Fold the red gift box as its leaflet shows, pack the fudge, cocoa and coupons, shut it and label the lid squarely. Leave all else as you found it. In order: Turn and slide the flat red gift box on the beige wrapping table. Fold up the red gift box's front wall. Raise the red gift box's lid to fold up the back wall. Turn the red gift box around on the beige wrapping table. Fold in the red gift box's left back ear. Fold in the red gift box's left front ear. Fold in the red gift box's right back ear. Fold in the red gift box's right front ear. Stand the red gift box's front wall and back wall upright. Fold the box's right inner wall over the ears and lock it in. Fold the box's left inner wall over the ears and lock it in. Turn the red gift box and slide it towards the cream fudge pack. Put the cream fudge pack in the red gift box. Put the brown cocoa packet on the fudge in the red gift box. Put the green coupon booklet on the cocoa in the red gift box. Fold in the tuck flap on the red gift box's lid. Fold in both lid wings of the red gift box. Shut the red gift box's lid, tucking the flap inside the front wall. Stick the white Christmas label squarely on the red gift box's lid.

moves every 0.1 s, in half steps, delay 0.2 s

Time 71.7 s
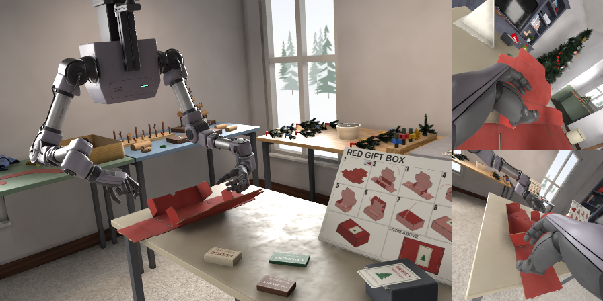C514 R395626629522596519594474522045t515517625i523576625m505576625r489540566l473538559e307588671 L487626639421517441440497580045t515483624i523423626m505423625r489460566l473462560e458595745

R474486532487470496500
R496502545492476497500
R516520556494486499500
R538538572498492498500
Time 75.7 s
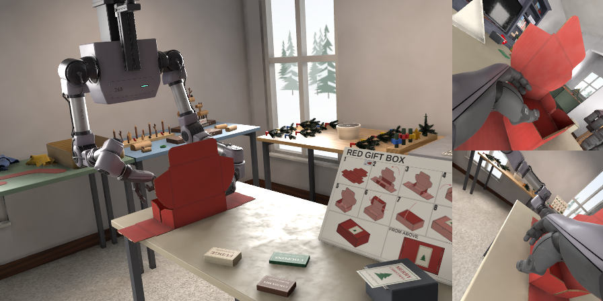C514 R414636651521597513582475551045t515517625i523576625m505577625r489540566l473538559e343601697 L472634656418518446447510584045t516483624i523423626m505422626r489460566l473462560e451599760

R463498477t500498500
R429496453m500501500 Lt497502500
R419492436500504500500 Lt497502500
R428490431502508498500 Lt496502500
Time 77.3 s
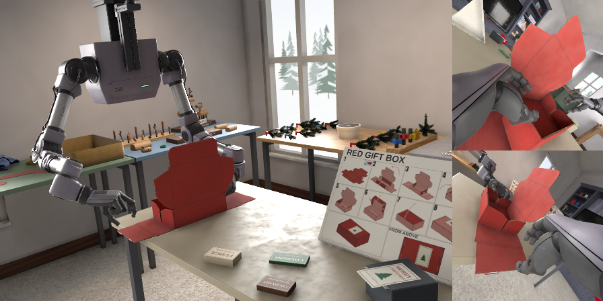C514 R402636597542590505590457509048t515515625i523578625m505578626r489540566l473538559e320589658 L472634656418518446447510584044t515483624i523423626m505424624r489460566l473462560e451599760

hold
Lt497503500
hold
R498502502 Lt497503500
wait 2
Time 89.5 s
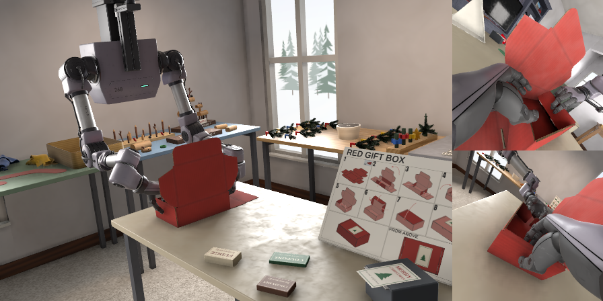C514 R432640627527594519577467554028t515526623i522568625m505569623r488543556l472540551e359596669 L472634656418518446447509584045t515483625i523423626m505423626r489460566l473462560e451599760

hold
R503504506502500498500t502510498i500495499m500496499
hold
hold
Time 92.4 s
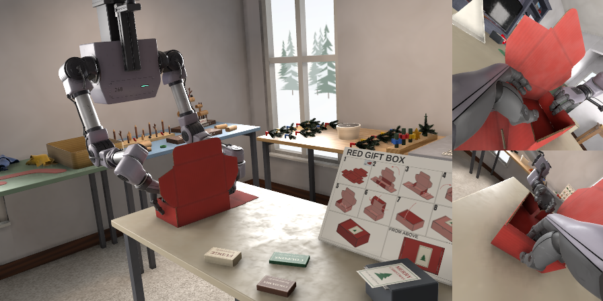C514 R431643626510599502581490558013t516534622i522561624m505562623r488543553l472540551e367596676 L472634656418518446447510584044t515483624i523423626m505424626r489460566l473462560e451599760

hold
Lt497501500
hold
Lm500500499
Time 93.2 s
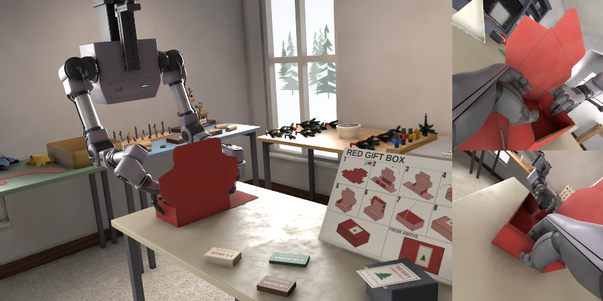C514 R431643626511599504581488557013t516534622i522561624m505562623r488544555l472540551e366596675 L472634656418518446447510584044t515483624i523423626m505424624r489460566l473462560e451599760

R494502501509502495500t501507499
R496512503504502499500m500498500 Lt498501500
R498520502501500504500i500497499
R496520503t502508498i500497499m500497499
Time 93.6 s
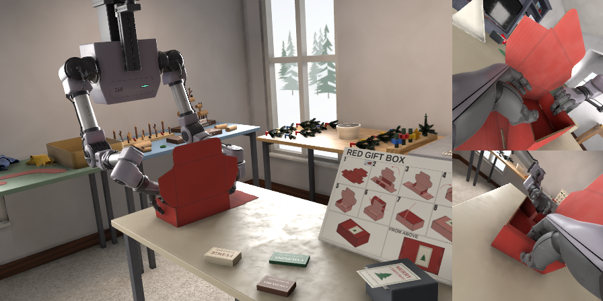C514 R431642626515598509581482556013t515535623i522562624m505563624r488544556l472540551e364596673 L472634656418518446447509584045t515483624i523423626m505423626r489460566l473462560e451599760

R496520503t501508498
Lt498502500
Rm500499500
hold
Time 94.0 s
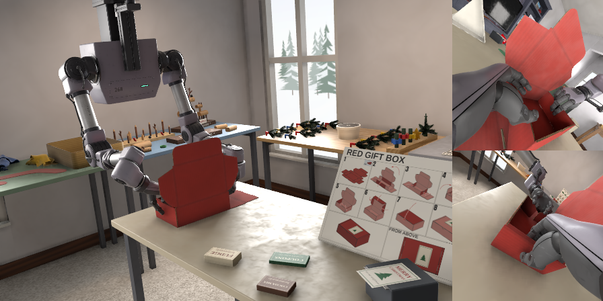C514 R431643626514599507581484557011t515535623i522560624m505561623r488544556l472540551e364596673 L472634656418518446447509584045t515483624i523423626m505423626r489460566l473462560e451599760

R496524503503502506500
R499534504494502517500
R501542506489502526500
R499542508495502521500 Lm500501499
hold
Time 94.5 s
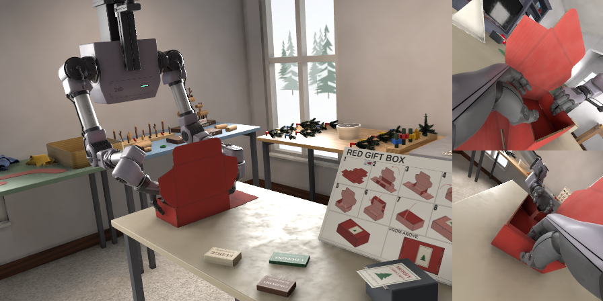C514 R431643625509600502581492557011t516535623i522560624m505561624r488543554l472540551e369595677 L472634655418518446447510584045t515483624i523423626m505423626r489460566l473462560e451599760

R489538510
R489538510
hold
Lm500500501
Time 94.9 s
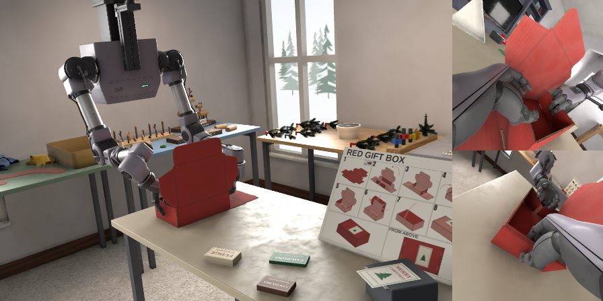C514 R432643625504600497582498557012t516533624i522559624m505560624r488543552l472540551e371595678 L472634655418518446447510584045t515483624i523423626m505424625r489460566l473462560e451599760

R489532510t501515495i500497499m500497499r500500504
R487516510512502502500t502525489i499491497m500492496l500499501
R487504510512502500500t503531486i499488496m500489495
R489502510
Rt505531486i499487495m500488495r500500502l500501499
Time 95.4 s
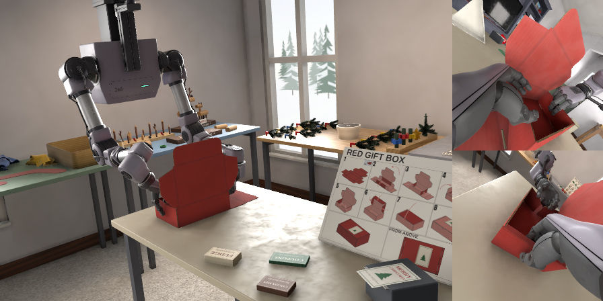C514 R432643625505600499582497557009t515535623i521558624m505559623r488543554l472540551e370596677 L472634655418518446447510584045t515483624i523423626m505423626r489460566l473462560e451599760

Rt505532485i499487495
Rm500490496
R497506505508502497500t505533484i499488495
R492504503514502486500m500490495 Lt498502501
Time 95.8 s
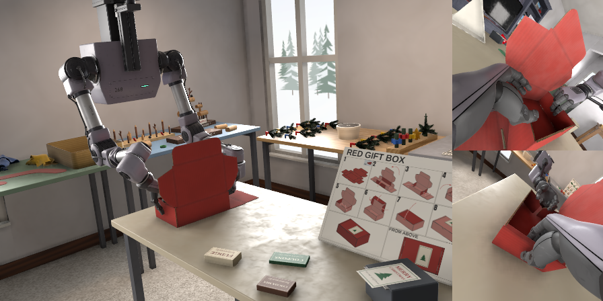C514 R431643625505600501582496557004t514537623i521555623m505556623r488543555l472540551e369596677 L472634656418518446447509584045t515483624i523423626m505423626r489460566l473462560e451599760

R490500501521502477500
R490500499521502477500 Lt498502500
R492500497521502477500
R494502497519502477500 Lm500500499
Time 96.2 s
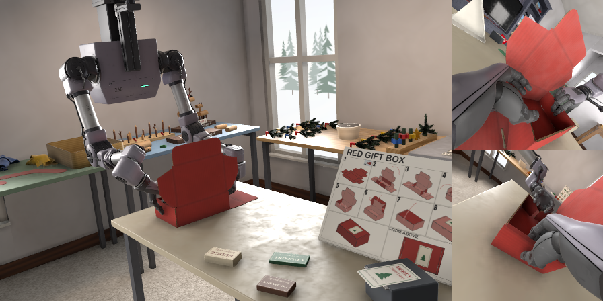C514 R430642626516598509581482556004t514536624i521555623m505555623r488544557l472540551e362596672 L472634656418518446447509584045t515483625i523423626m505423626r489460566l473462560e451599760

R495502497516502482500
R498502500506502499500
R500500502496502513500
R503500504489502520500
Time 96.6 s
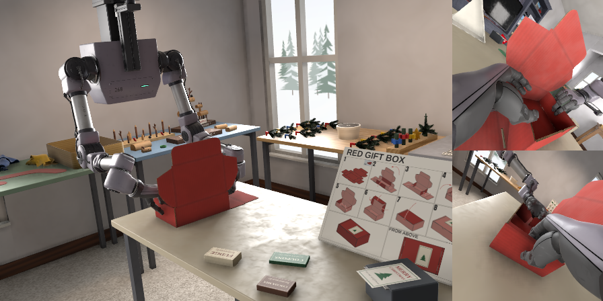C514 R430642626528594518577466554005t514536624i521555624m505556624r488544558l472540551e358596669 L472634656418518446447509584045t515483625i523423626m505423625r489460566l473462560e451599760

R503502504491502519500 Lm500500501
R503502504496502513500
hold
R500502502 Lt498503499
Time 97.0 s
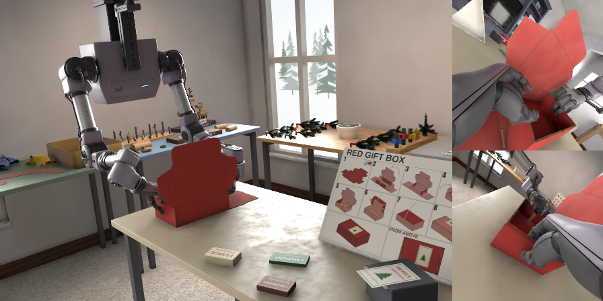C514 R430642626516598510581481555004t514537624i521556624m505557624r488543555l472540551e362596673 L472634656418518446447509584045t515483625i523423626m505423625r489460566l473462560e451599760

hold
R500504502t506528487i499489496m500491495
R499514504501502504500t505523490i499492497m500493496
R497520506501502506500t504520492i499494497m500495497
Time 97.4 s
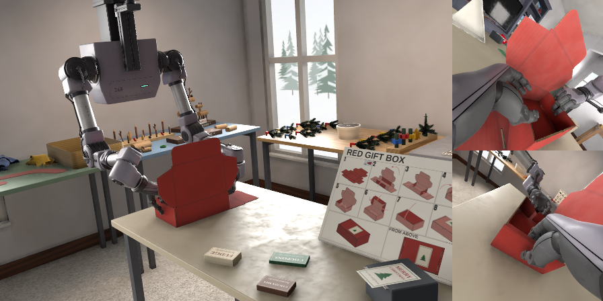C514 R430642626516598509581482555004t514537624i521556624m505557624r488543555l472540551e362596673 L472634656418518446447509584045t515483624i523423626m505423625r489460566l473462560e451599760

R497522506501502506500t503517494i500495498m500496498
Rt502515495i500496499m500497499r500500501
Rt501514495 Lt497502501
R495520507t501513496i500497499m500498499
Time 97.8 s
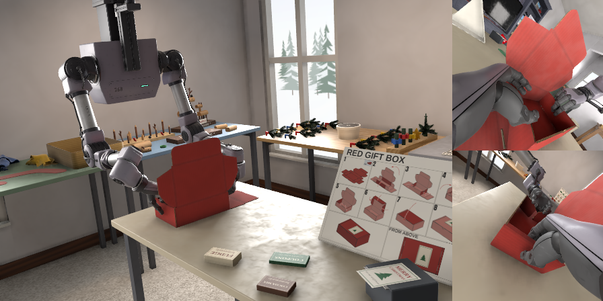C514 R430642626515599507582484555005t515536624i521556624m505557624r488543555l472540551e363597675 L472634655418518446447509584046t515484624i523423626m505423625r489460566l473462560e451599760

Rt501512496
R497524506503502508500 Lt497501500
R499536508494502519500t501511496m500498499 Lt497500500
R499544510490500528500
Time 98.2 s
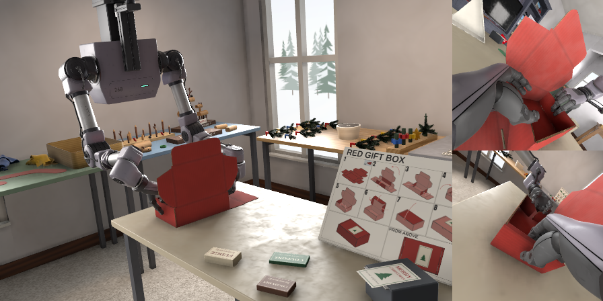C514 R430642626515599507582484555006t515536624i521556624m505557624r488543555l472540551e363597675 L472634655418518446447510584046t515485625i523423626m505423625r489460566l473462560e451599760

R497546510i500498499
R493542509504502514500 Lt497500499m500501499
R491540507507502509500
hold
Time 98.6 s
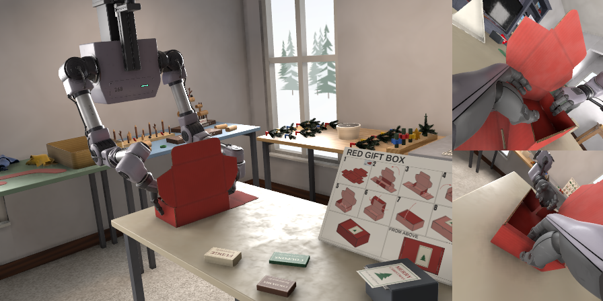C514 R431643626505600498583497556006t516535624i521556624m505557623r488543552l472540551e369596679 L472634655418518446447510584046t515484625i523423626m505424625r489460566l473462560e451599760

Lt497500500
R491536507t501517495i500496499m500497499r500500504l500500501 Lm500499501
R491518507512502502500t502527489i499490497m500492496r500500505l500499501
R489506508t504533484i499487495m500489494r500500504
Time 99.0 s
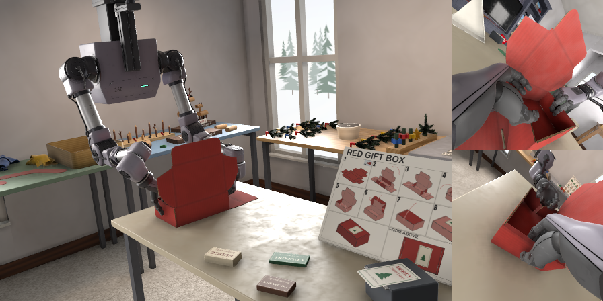C514 R431643626504600497583498555006t516535624i521556624m505557623r488542552l472541551e369596679 L472634655418518446447510584045t515483624i523423626m505424625r489460566l473462560e451599760

R491506507510500503500 Lm500499500
R495506507t505533483i499485493m500487493r500500502l500500499
Rt505533484
Rl500501499
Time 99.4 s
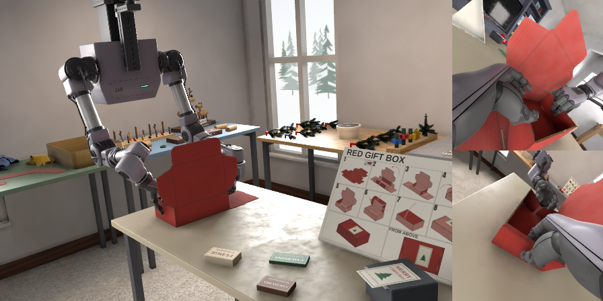C514 R430643626505600501583496555004t515537624i521556624m505557624r488543554l472540552e368596678 L472634656418518446447509584045t515483624i523423626m505423625r489460566l473462560e451599760

R495506505506500499500t504529487i499487495m500489495
R493504507509502495500t503523490i499490496m500492496
R493502505513502490500t503519493i499493497m500494497
R494500503t502516495i500494498m500495498r500500501
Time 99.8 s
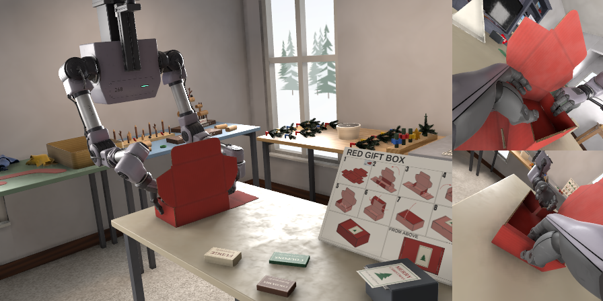C514 R430642626507600502583493555004t515537624i521556625m505557624r488543555l472540551e367596677 L472634656418518446447509584045t515483624i523423626m505423625r489460566l473462560e451599760

Rt502514495i500495498m500496498
Rt502512495m500497498
Rt502512496i500496498
Rt502511497i500496499m500497499
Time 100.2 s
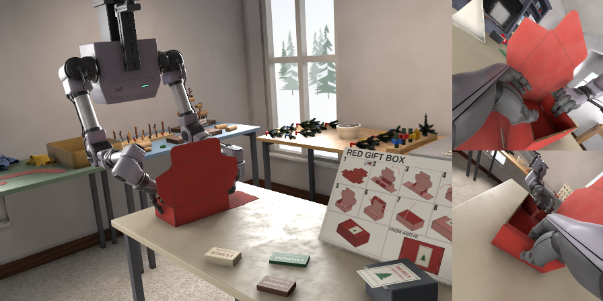C514 R430642627510599506583488555006t515536624i521556625m505557624r488544555l472541550e365597676 L472634656418518446447509584045t515483624i523423626m505423625r489460566l473462560e451599760

Ri500497499m500498499
Rt502510497 Lt497502500
hold
R497508505 Lt497502499
R495518507t503509497
R497530508495498511500
R499542510489500524500t501510497i500498499 Lm500500501
R498544512491500523500
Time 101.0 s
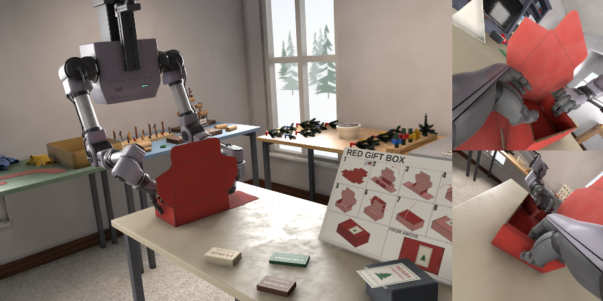C514 R430642627510599505583489555006t515536625i521556625m505557624r488544555l472541550e366596677 L472634656418518446447509584045t515483624i523423626m505423625r489460566l473462560e451599760

Rm500499500
Lt497501501
hold
Lm500500499
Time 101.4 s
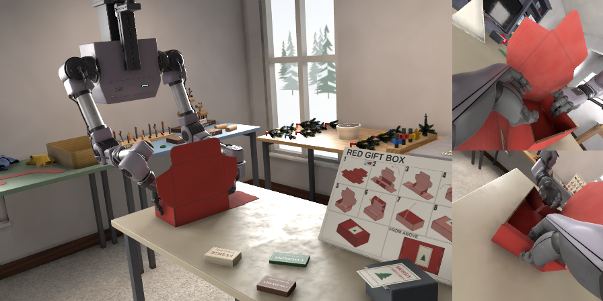C514 R431643627501600496583502556007t516535625i521556624m505556624r488542552l472541550e371596681 L472634655417518446447509584045t515484624i523423626m505423626r489460566l473462560e451599760

hold
hold
R493542511500502518500 Lm500499500
R496546513495502525500 Lt498499499
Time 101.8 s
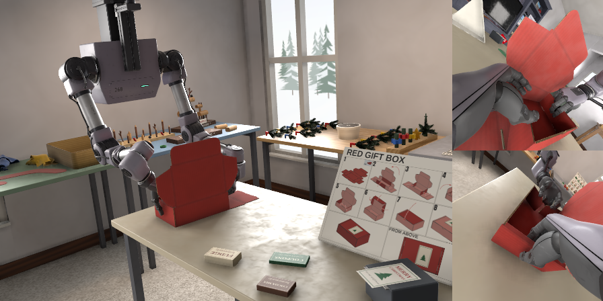C514 R431644627501600495583502556007t516535625i521556624m505556624r488542552l472541550e371596681 L472634655417518446447509584046t515485625i523423626m505424625r489460566l473462560e451599760

R494544513499502520500
Lm500499500
hold
hold
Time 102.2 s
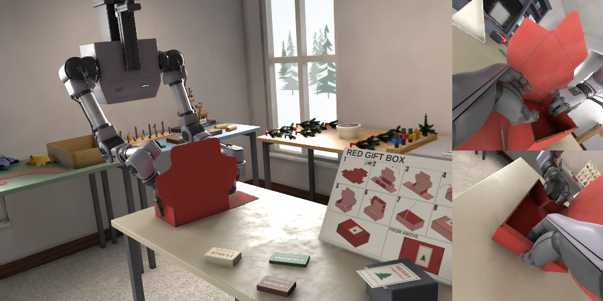C514 R431645627490599489583514554008t515533625i521555624m505556624r488542551l472541550e377594684 L472634655418518446447509584044t515483624i523423626m505424625r489460566l473462560e451599760

R483512508517500492500 Lm500498500
R481494507525500478500
R480490505528500472500 L495506505m500498501
R486494500526502468500 L497502505
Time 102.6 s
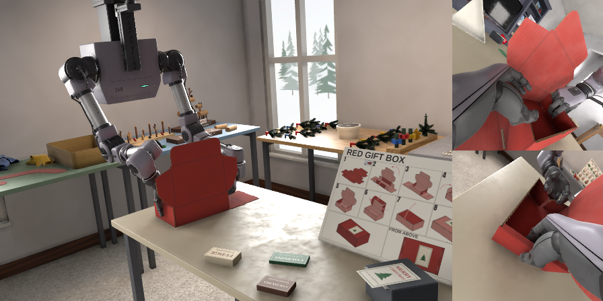C514 R431644627494600493583508555008t514532625i521555624m505556624r488543553l472541550e372596681 L473634655418518446447510584044t515482624i523423626m505424625r489460566l473462560e451599760

R492494497526502466500 L498500502t497503501
R494496497524502470500i500499500 L498498502
R496498499516502482500 Lm500501500
R498500500507500491500t501512496i500497499 Lt499502500
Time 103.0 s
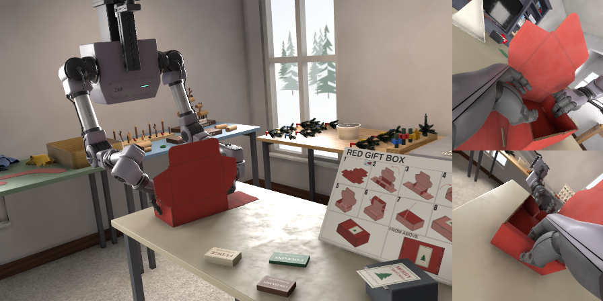C514 R429642628516598510582481555008t514533625i521556624m505556624r488544556l472541550e360597674 L472634656418518446447509584045t514483624i523423626m505422626r489460566l473462560e450599761

Rt501511497i500496499m500498499 Lt500502500
hold
hold
Lt501500499m500501499
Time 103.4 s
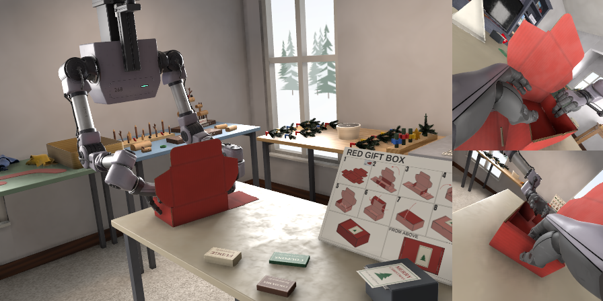C514 R429642628522597514580474554008t515534625i521556625m505556624r488544556l472541550e358597672 L472634656417518446447509584046t513484625i523423626m505422626r489460566l473462560e451599761

R502500500
R502502498 L500504500
hold
R502502500
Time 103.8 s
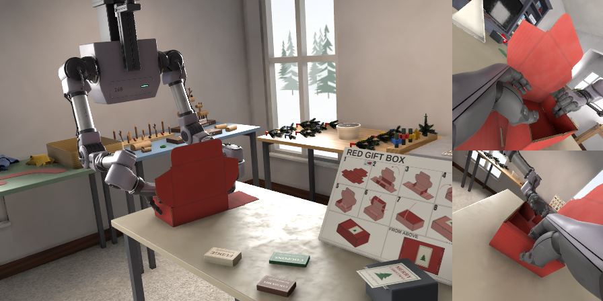C514 R429642628522597514580474554007t515534625i521555625m505556624r488544556l472541550e358597672 L472634656417518446447509584046t515484624i523423626m505423625r489460566l473462560e451599760

Lt500499500
hold
R496502503505504493500
R490502503514506482500 L500506502t500499501
R486508504515506480500 L498508500
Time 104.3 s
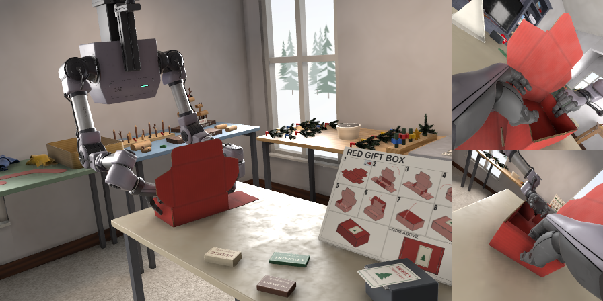C514 R429642627523596514580473554007t515534625i521555625m505556624r488544556l472541550e357597672 L472634656417518446447509584045t515484624i523423626m505423625r489460566l473462560e451599760

R490518503t501510497 Lm500500501
R497528505499502504500
R499536506491500521500
R501538508491502525500t502510497i500498499m500499499 L501506504t499500500
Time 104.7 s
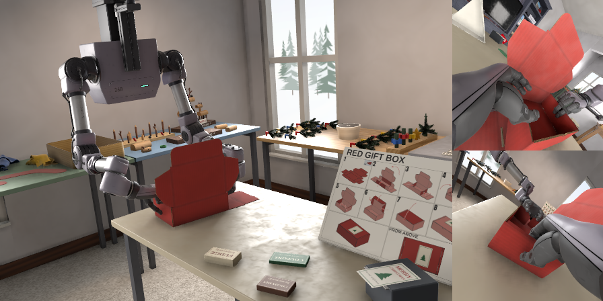C514 R428642628533592519578462550007t514534625i521556625m505557624r488544557l472541550e353597671 L472634656418518446447509584045t516483625i523423626m505423625r489460566l473462560e451599760

R499536508496502519500
Lt498500500
Lt498500499
Lt497500499m500499499
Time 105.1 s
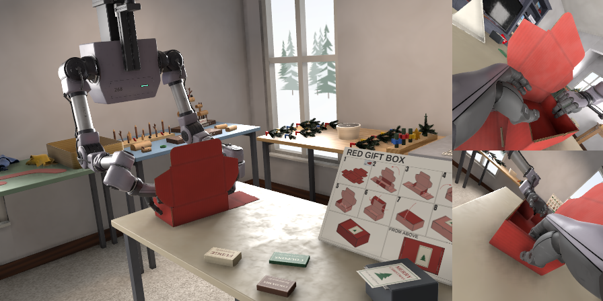C514 R429643628524596510581474552006t515536624i521557625m505558624r488544556l472541550e356598675 L472634656418518446447509584044t516483625i523423626m505424626r489460566l473462560e451599760

R497532508506502511500t501517494i499493497m500494497r500499501l500499501
R497524510499502522500t503528488i499487495m500489495r500498502
R500516512494502529500t504533483i499484493m500486493r500499501 Lt497501500
R500508514494502529500
